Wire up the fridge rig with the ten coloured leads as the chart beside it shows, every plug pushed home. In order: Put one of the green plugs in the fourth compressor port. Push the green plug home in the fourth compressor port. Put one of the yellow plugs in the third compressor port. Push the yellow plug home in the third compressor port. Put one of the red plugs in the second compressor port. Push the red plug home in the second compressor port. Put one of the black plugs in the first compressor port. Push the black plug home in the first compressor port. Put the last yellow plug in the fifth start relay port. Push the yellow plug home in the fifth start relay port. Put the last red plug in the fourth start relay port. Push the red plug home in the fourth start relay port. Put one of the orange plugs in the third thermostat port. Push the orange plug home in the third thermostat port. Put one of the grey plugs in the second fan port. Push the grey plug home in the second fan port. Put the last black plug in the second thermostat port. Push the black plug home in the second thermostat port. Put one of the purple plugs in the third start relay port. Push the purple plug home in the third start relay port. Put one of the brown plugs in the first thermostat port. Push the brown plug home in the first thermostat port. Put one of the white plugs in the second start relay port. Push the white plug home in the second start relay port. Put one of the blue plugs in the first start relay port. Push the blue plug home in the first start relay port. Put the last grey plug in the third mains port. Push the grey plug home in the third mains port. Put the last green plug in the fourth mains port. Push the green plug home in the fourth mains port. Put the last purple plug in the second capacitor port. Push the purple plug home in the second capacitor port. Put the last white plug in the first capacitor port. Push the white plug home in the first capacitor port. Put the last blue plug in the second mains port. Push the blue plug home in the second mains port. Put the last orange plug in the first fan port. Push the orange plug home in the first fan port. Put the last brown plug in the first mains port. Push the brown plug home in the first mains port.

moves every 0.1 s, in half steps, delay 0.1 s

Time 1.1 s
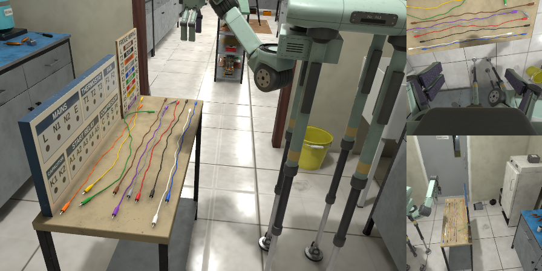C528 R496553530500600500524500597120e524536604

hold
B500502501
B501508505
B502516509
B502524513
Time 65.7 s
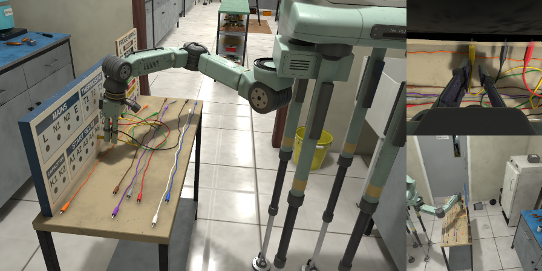C528 R429634500484599501509500600018e496581569

R471502508502504508500
hold
hold
R467502509500504510500
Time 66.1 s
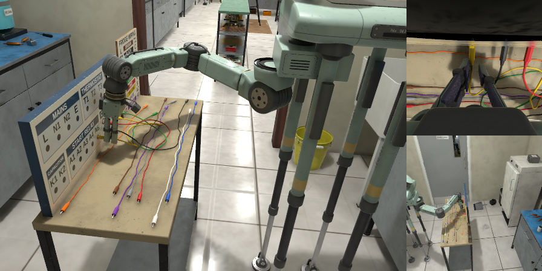C528 R428634500484599501508500600018e496581569

R465502510501504512500
hold
hold
R484500503
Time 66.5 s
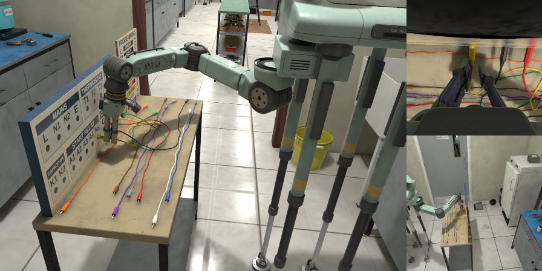C528 R428634500483599501507500600018e496581569

R503496497e507488505
R515484495
R525466494
R536454488500494502500
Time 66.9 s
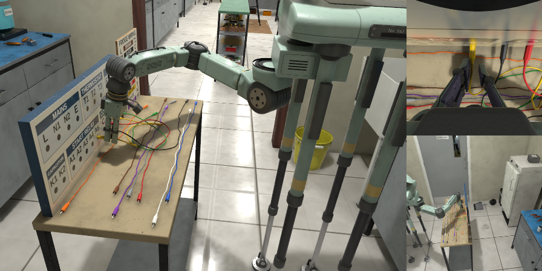C528 R430632500480598502509500600018e497579570

R544452476500482500500
R546462457502466500500
R543476442502452498500e489490486
R538490430503440497500e479498478
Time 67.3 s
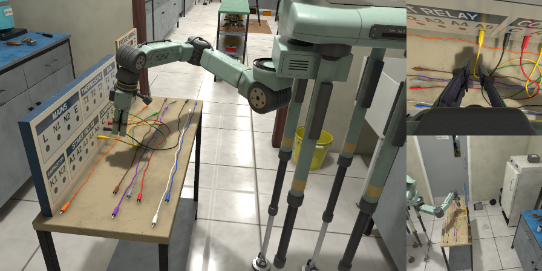C528 R438623494479598499496500600018e499576571

R535500427503434497500e474504473
R533504427502436498500
R533502425501434496500
R533502425502434498500
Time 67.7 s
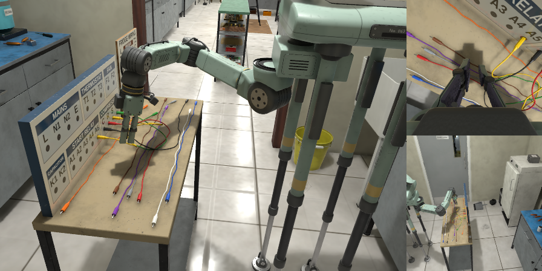C528 R446622478482598492451498587018e493576565

R535504425502432498500e466514456
R533504427502434498500e467508452
R533504427502434498500e465510444
R533504427502436498500e467510442
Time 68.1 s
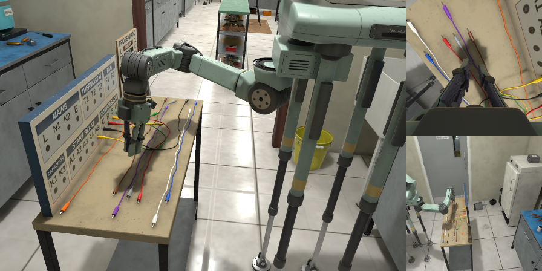C528 R453622462490599487414498552018e485579555

R533504427502436498500e468510437
R529502436502446498500e473508442
R526502443502454498500e478504447
R518502459500470500500
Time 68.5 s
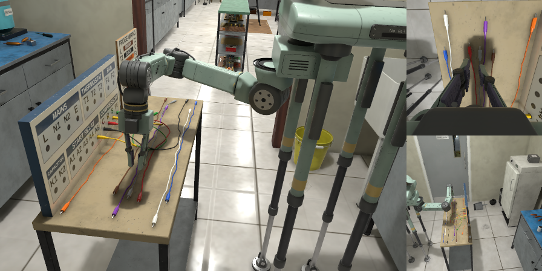C528 R460623446499599486400500508018e478581542

R511500475500486500500
R505500487
R501500496
R500500500
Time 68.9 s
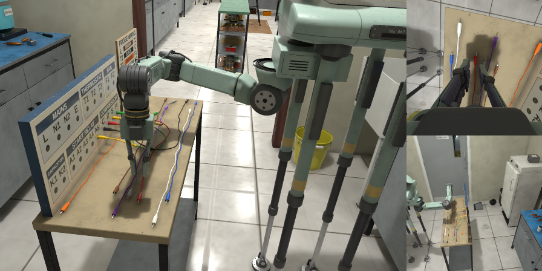C528 R463623440501599486400500493018e476581536

hold
R500502502
R498518509
R494538518500504500500
R494558518500508500500
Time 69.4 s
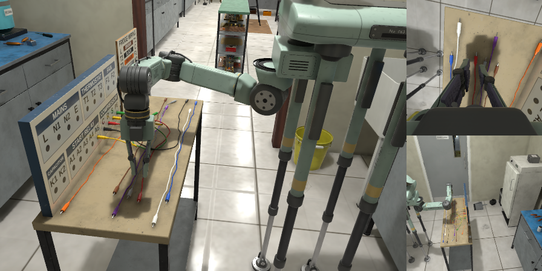C528 R463625441501599486400500494018e476582537

R495570513500510500500e505530521
R498566509500508500500
R501556504500506500500
R500540500
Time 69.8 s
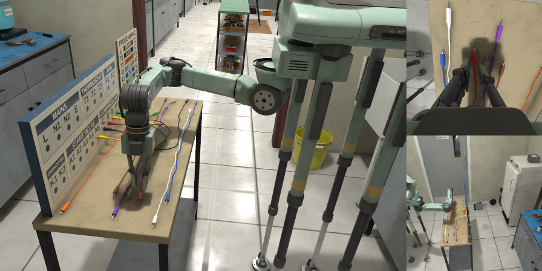C528 R462639444500599486400500500018e477588541

R500528500
R500516500
R500508500
hold
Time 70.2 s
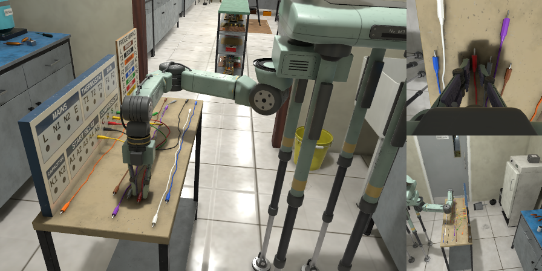C528 R462645444500599486400500501018e477592541

hold
R500502500500500500482
hold
hold
hold
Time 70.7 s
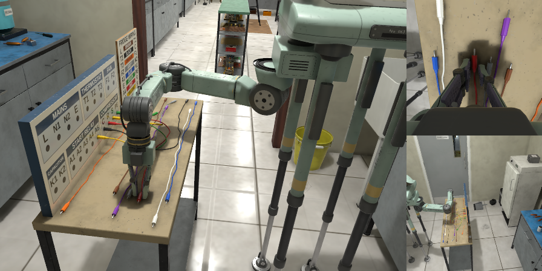C528 R462646444500599486400500501015e477593541

hold
hold
hold
hold
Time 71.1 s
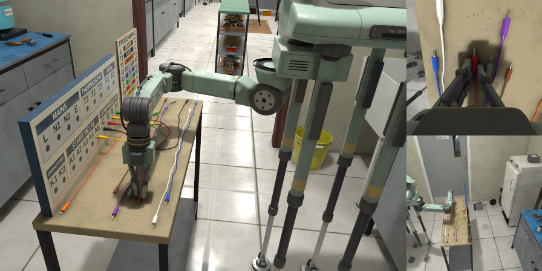C528 R462646444500599486400500501010e477593541

R500482500
R500460502500502500500
R496444509500514500500e504466507
R490436521500528500500e508460517
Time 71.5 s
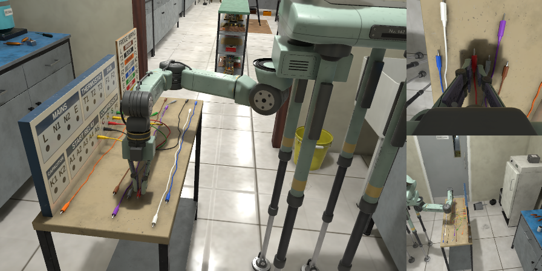C528 R462640444500599486400500503010e477591541

R481442537498542500500e515466530
R475458553498554500500e524470544
R469474562500560500500
R465480567500564500500
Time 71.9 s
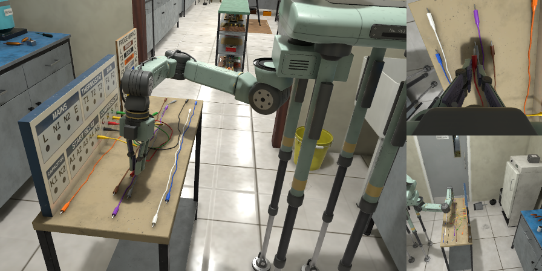C528 R457629453494599486407500537010e480583548

R465484567500564502500
R466486569500564502500
R468488568500564502500e529478541
R468488568498564500500e531476538
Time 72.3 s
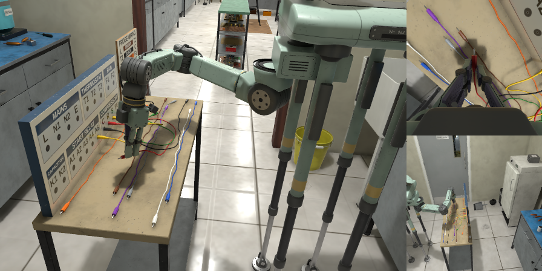C528 R450626468488599490435499576010e487580557

R466490569498564500500
R463496565500564502500
R458514552500562502500
R455532536500556500500e500500500
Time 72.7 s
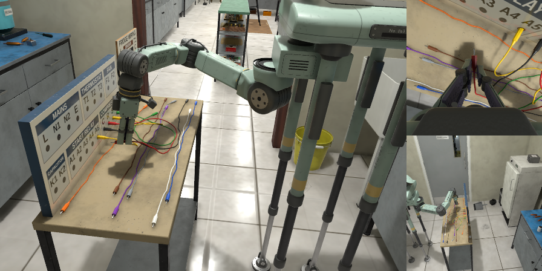C528 R443624483483599496478500598010e493576565

R449538521500546500500
R447534510500536502500
R454520504500520502500
R464508502
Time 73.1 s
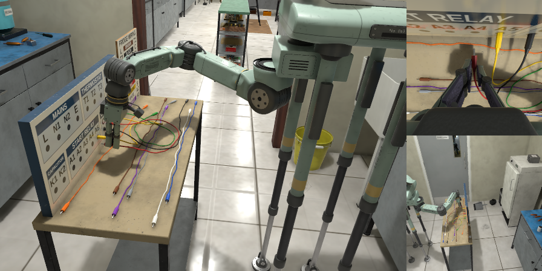C528 R432632487483599502510500599010e491578563

R474500502
R482498502
R488498501
R490500500
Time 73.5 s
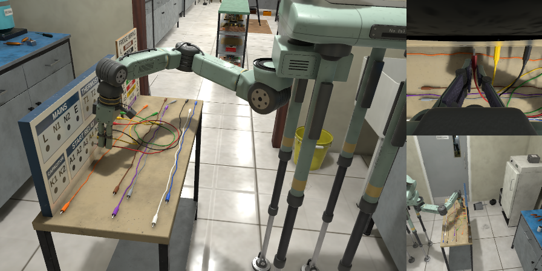C528 R426632488483599502511500599010e489579561

R490500500
R490500500
hold
hold
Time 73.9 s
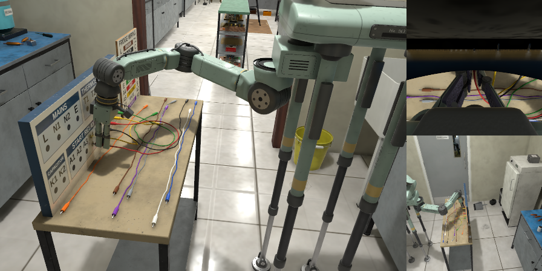C528 R425632488483599502511500599010e488579560

R490500502
R482498502498500502500
R480498502499500504500
R482498504499500506500e502492502
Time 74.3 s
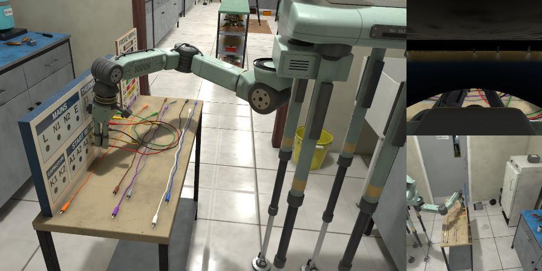C528 R424632488484599501510500599010e488579559

R488498503501500506500
R492498502500500502510
R494498501500502502508
hold
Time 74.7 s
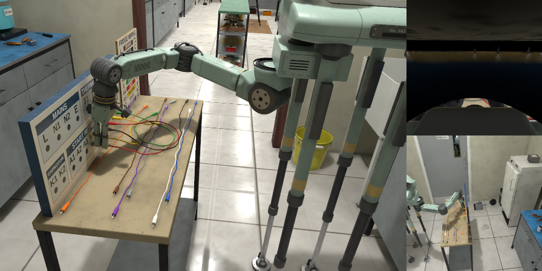C528 R423632488484599501510500599012e488579559

R500500500500500502500
R504502501
R525508501499500496500
R543512501499498494500
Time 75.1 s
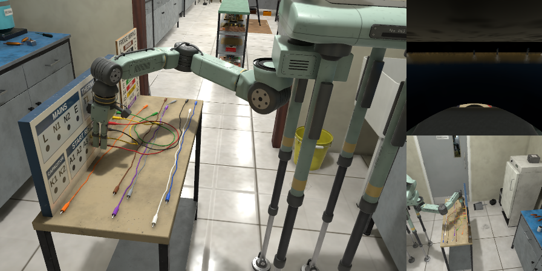C528 R424632488483599502511500599018e488579559

R533508503499498496500
R510502506
R491500506
R480500504500500502500
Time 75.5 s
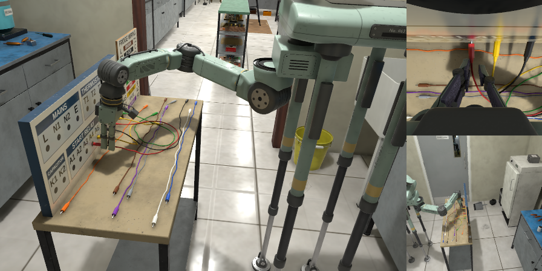C528 R429633489486599501510501600019e490580562

R473502506502500508500
R461502510501502514500e502494502
R461502510501504512500
R464500512
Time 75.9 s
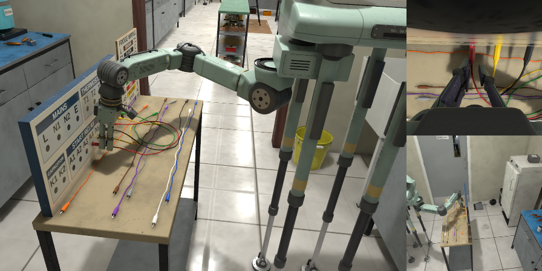C528 R427634489483598501508500600019e490580561

hold
hold
R484500503
R501498496
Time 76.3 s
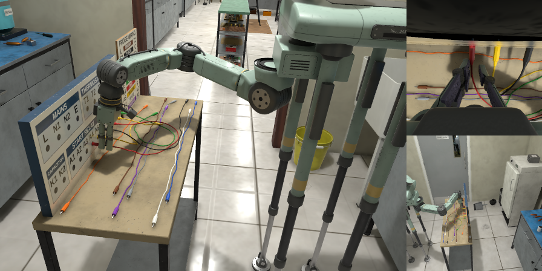C528 R427633489483599501508500600019e490580561

R515484495
R525466493501502506540
R537450480500502502540e506468499
R541448462500506498540e496462482
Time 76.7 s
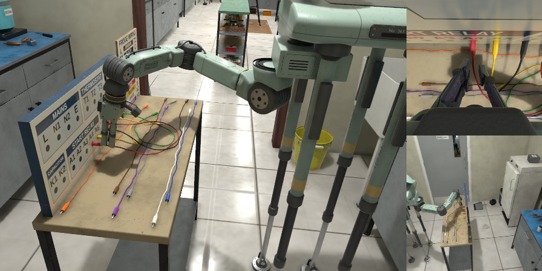C528 R431628487479598502510500599021e491578563

R533466427499512496540e473470451
R519490398501514494540e452484418
R507500382500516492540e445490397
R501504381498518492540e449496390
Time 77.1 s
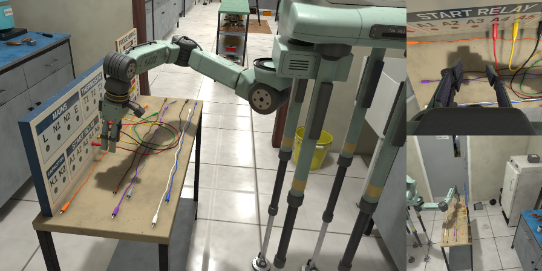C528 R437623470483598503519500598054e485571553

R495506384499518494540e458500390
R493512383499518494540e465504387
R493524385499518494540e474512389
R492538389499518494535
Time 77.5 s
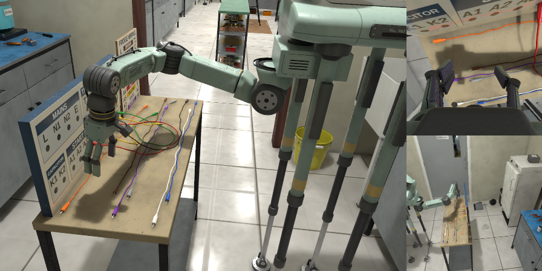C528 R435625444489599505533499595089e475571528

R481552412499518494500
R469562441499518494500
R461562472497516497500
R461552492497512497500
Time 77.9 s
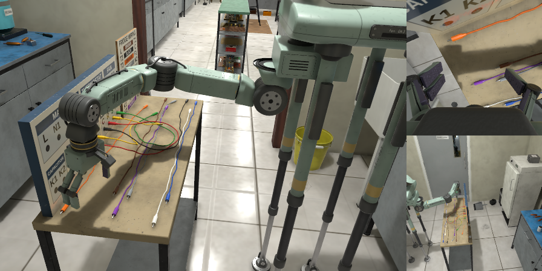C528 R430636427495600506545497589120e471578506

R467538501500508498500e499520484
R478526503e501508496
R490512502
R497504503498500500500
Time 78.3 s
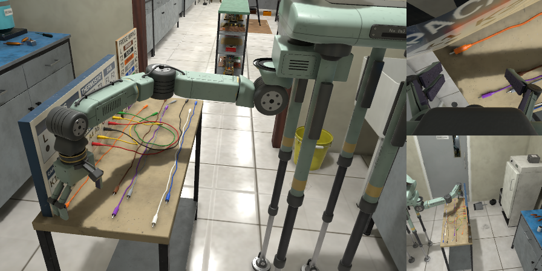C528 R424643427497600506550496587120e471583502

hold
hold
hold
hold
R493518506
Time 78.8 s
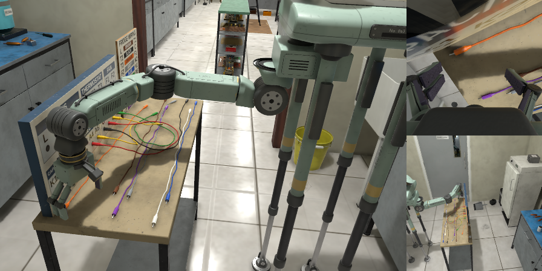C528 R424643427497600505550497587120e471583503

R486536509
R488534511
R496518511
R501506512
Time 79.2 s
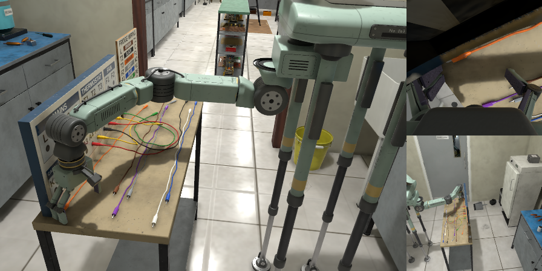C528 R422649429497600505550497587120e470586503

R503502514500502500500
R508500510500510500500
R516500507500518500500
R520500506500522500500e501490514
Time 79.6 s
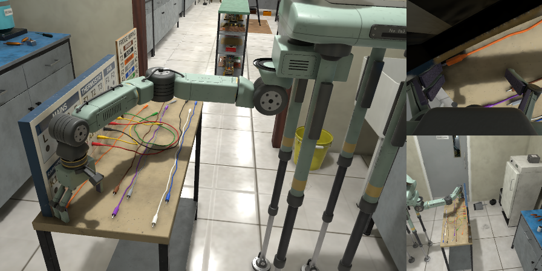C528 R423650431497600505552497585120e470587506

R520500506500524500500e501490514
R520498506500524500500
R521500504500522498500
R519502504500522498500
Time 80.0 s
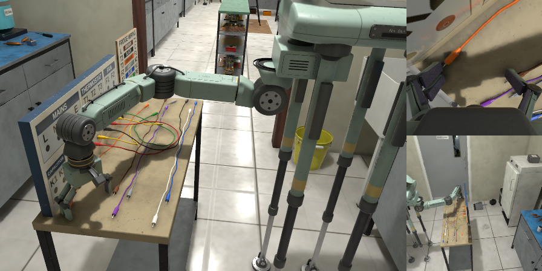C528 R427650432498600506566497575120e470585509

R519498502502522500500
R515488493502514500500
R511478485
R506484489
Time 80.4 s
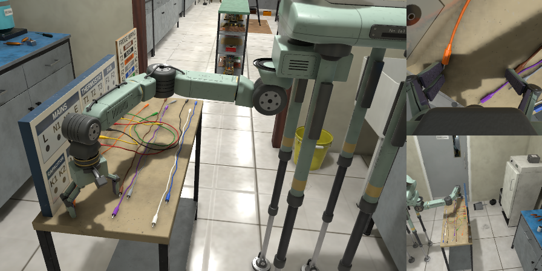C528 R431649432499600506576497564120e470585510

hold
hold
hold
R502492500
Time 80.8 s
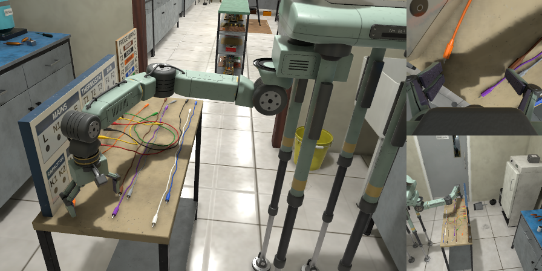C528 R432647431499600506576496564120e471584509

R504482501500500500460
R506478501500500500460
R506478501500500500460
R504478499500496500460
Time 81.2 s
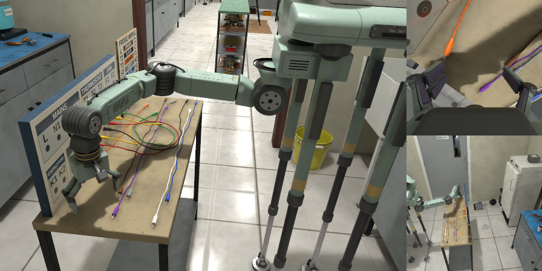C528 R433643431499600506576497564110e471583509

R504478499500488500460e502482500
R504478499502478500460
R502478502504470499460
R500478500504458499460
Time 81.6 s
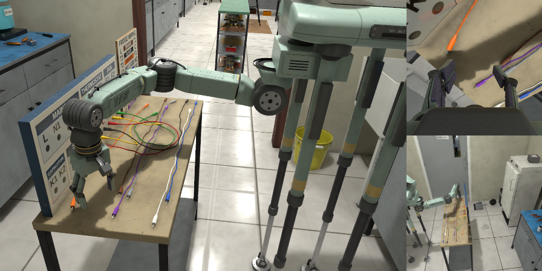C528 R434638431499600507568496573074e471580509

R500480502506448501460
R500480502508440500460e503484493
R498478502508436498466e503482495
R497478503508434498500e503484497
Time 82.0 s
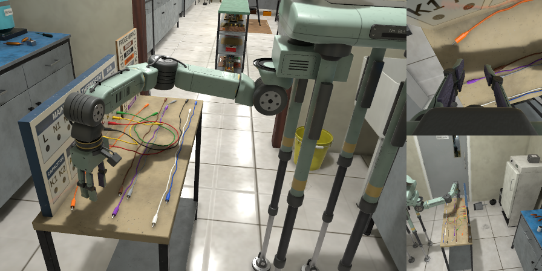C528 R434633431495599511533492594038e471577508

R494480501508434500500e504486499
R492482502506434501500e503488503
R489482505506432501500
R485484505508436500500
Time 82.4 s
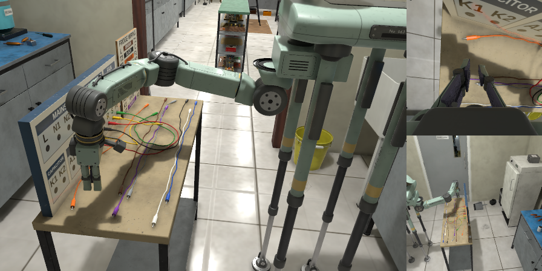C528 R433629432489599512484486598017e472574508

R483486506508434498500
R480488504508432498500e501492506
R479492507508432500500e503490512
R479498505508434500500e500500508
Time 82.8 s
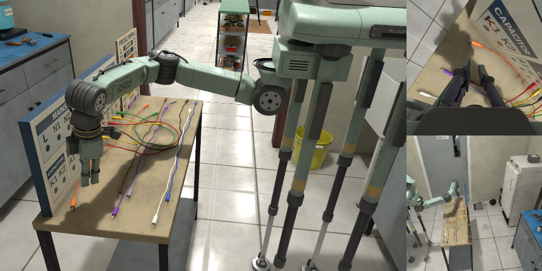C528 R429626433484598511439481577017e472573509

R479504505508436498500e500502510
R480508502506434499500
R482510502506432501500
R484514501506436501500
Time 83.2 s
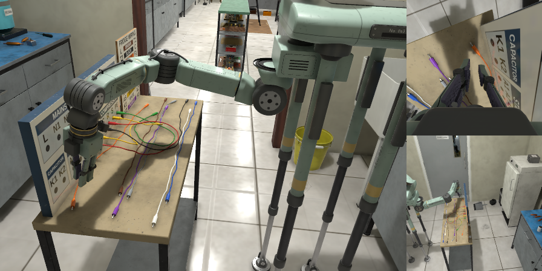C528 R424627434480598507410479537017e472573512

R484516501508440500500e498510509
R487518499506446501500e500504510
R488520501504454501500
R490520500504464499500
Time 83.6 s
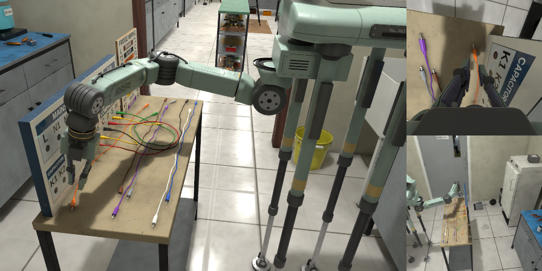C528 R421631434478597503403478495017e472576514

R492520500504476499500
R492520500502488500500
R492520502500496500500
R494520501
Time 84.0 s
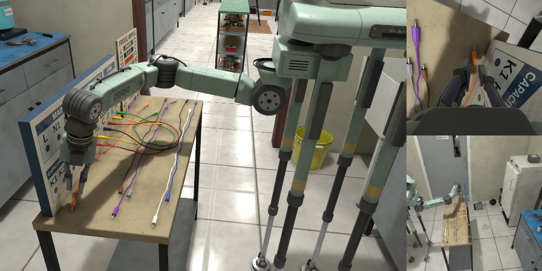C528 R419635434478598502405479479017e472578515

R494520501
R494522499
R494522499
R496520501
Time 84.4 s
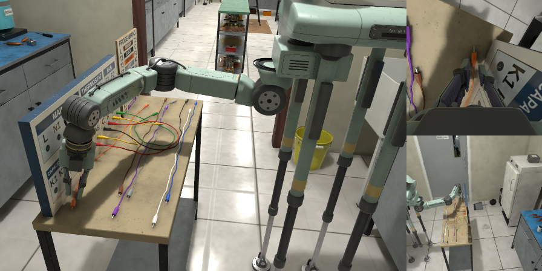C528 R418640434478598502405479479017e471581514

R496518501
R496520499
R498518498
R507512503499506496500e501502504
